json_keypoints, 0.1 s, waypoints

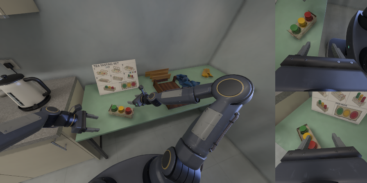R 516 -126 143, 68 45 -57, 55 -83 0, 75. L 377 133 158, 6 -67 -74, -100 -9 0, 75. Camera 51 -24 671, 70 -21 -69, -29 -96 0
{"right": {"points": [434.4, -180.1, 211.7, 489.8, -86.1, 142.7, 542.5, -165.3, 142.8]}, "left": {"points": [370.3, 213.3, 246.8, 330.3, 129.2, 157.5, 424.7, 137.5, 157.7]}}

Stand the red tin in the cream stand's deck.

{"right": {"points": [453.6, -206.8, 229.1, 497.3, -106.9, 160.0, 559.1, -179.1, 160.1]}, "left": {"points": [370.5, 213.2, 247.0, 330.3, 129.8, 157.1, 424.8, 137.7, 157.7]}}
